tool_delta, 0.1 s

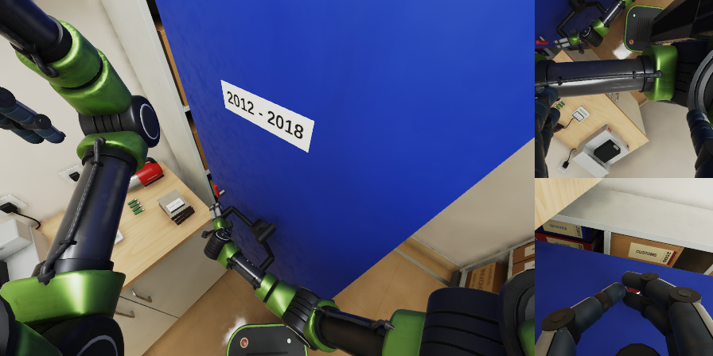R -224 730 481, -33 8 94, -29 -96 -2, 0, tips 0 -7 143, 12 6 146, -12 5 146. L -255 126 110, 0 100 0, 3 0 -100, 126, tips 0 75 145, 12 -74 147, -12 -74 147. Camera 1205, 0 74 67, 100 0 0

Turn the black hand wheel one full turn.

R491518492t500496502i500502501m500501501 L499499500500500500500
